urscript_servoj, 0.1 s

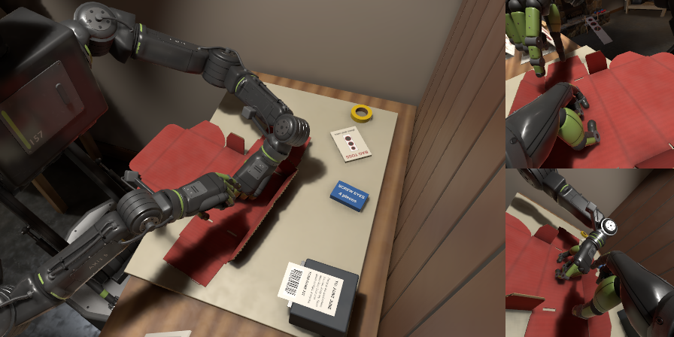R joints 63 24 -68 103 65 -46 -1, 466 92 102, 17 32 -93, 29 89 36, 56, tips 17 -2 124, 15 96 125, 6 43 74, -10 40 66, -22 39 60. L joints 53 37 -49 74 101 -97 -52, 432 187 11, -42 0 -91, 1 100 0, 14, tips 17 -26 106, 17 -67 108, 6 -43 75, -10 -40 66, -22 -39 60. Torso joints 355. Base. Camera 809 -256 895, -34 47 -81, 84 54 -3
servoj([1.0971, 0.4250, -1.1937, 1.7955, 1.1293, -0.8010, -0.0150]) # right
rq_move(106) # right
set_thumb([0.017, -0.002, 0.124]) # right
set_index([0.015, 0.096, 0.125]) # right
set_middle([0.006, 0.043, 0.074]) # right
set_ring([-0.010, 0.040, 0.066]) # right
set_little([-0.022, 0.039, 0.060]) # right
servoj([0.9175, 0.6451, -0.8583, 1.2934, 1.7695, -1.7016, -0.9034]) # left
rq_move(218) # left
set_thumb([0.017, -0.026, 0.106]) # left
set_index([0.017, -0.067, 0.108]) # left
set_middle([0.006, -0.043, 0.075]) # left
set_ring([-0.010, -0.040, 0.066]) # left
set_little([-0.022, -0.039, 0.060]) # left
set_torso([0.355])
set_base([0.000, 0.000, 0.0000])

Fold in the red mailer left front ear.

servoj([1.1100, 0.4392, -1.1669, 1.6554, 1.3821, -0.7168, -0.3515]) # right
rq_move(103) # right
set_thumb([0.016, -0.003, 0.125]) # right
set_index([0.015, 0.096, 0.126]) # right
set_ring([-0.010, 0.041, 0.066]) # right
set_little([-0.021, 0.039, 0.060]) # right
servoj([0.9068, 0.6373, -0.8657, 1.2711, 1.7628, -1.6972, -0.9259]) # left
rq_move(217) # left
set_thumb([0.011, -0.027, 0.106]) # left
set_index([0.016, -0.069, 0.110]) # left
set_middle([0.006, -0.044, 0.075]) # left
set_little([-0.021, -0.040, 0.060]) # left
set_base([0.000, 0.000, 0.0005])
